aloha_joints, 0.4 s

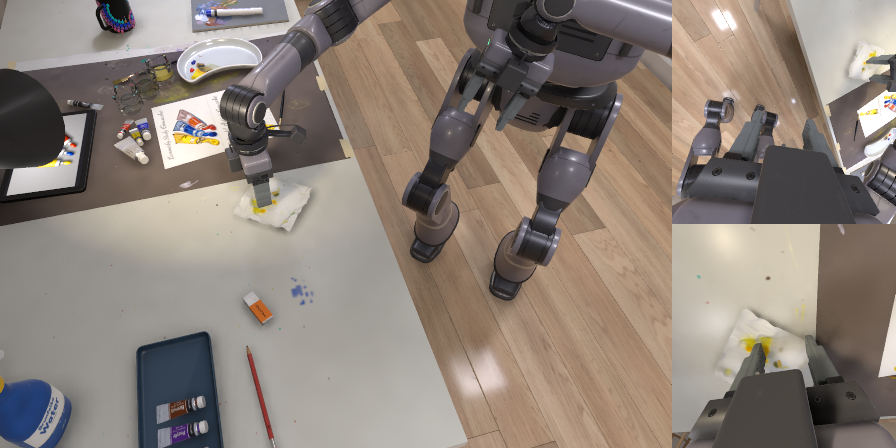R joints 69 27 -51 38 56 -92 43, 594 -373 763, -1 -1 -100, -63 -78 1, 58. L joints 104 14 -85 95 -81 83 -88, 416 -23 977, 12 -23 -96, 15 -96 25, 58. Torso joints 283. Camera 1078 93 1522, -51 -31 -80, -51 86 -1
[1.817, 0.250, -1.477, 1.662, -1.409, 1.448, -1.538, 0.62, 1.198, 0.478, -0.896, 0.665, 0.978, -1.604, 0.748, 0.62, 0.283]

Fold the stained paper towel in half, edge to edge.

[1.697, 0.396, -1.525, 1.877, -1.677, 1.172, -1.292, 0.62, 1.186, 0.478, -0.897, 0.695, 0.977, -1.611, 0.756, 1.00, 0.283]
